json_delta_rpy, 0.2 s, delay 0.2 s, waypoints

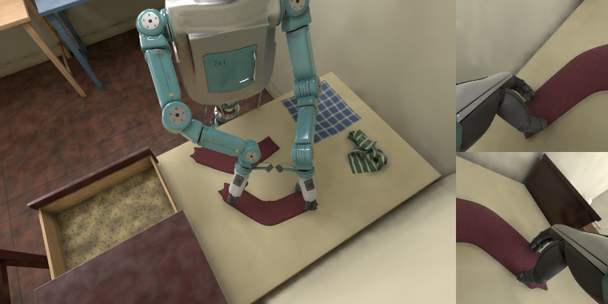R 529 -79 23, 0 0 -100, 69 -73 0, 56, tips 15 12 124, 21 82 125, 4 82 125. L 610 162 22, 0 0 -100, -99 -16 0, 56, tips 15 -12 124, 21 -82 126, 4 -82 125. Base. Camera 836 -164 1005, -46 8 -89, 24 97 -3

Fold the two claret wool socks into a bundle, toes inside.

{"right": {"position": {"x": 0.1, "y": -0.2, "z": -9.1}, "rotation": {"roll": 0.2, "pitch": -0.2, "yaw": 0.4}, "thumb": {"thumb_x": 0.6, "thumb_y": -0.7, "thumb_z": 0.3}, "index": {"index_x": 0.0, "index_y": -0.2, "index_z": 0.5}, "middle": {"middle_x": 0.0, "middle_y": -0.1, "middle_z": 0.6}}, "left": {"position": {"x": 0.0, "y": 0.3, "z": -9.0}, "rotation": {"roll": 0.0, "pitch": 0.0, "yaw": 0.5}, "thumb": {"thumb_x": 0.6, "thumb_y": 0.7, "thumb_z": 0.3}, "index": {"index_x": 0.0, "index_y": 0.3, "index_z": -0.1}, "middle": {"middle_x": 0.0, "middle_y": 0.5, "middle_z": 0.0}}, "base": {"forward": -0.4, "left": 0.0, "turn_left": 0.0}}
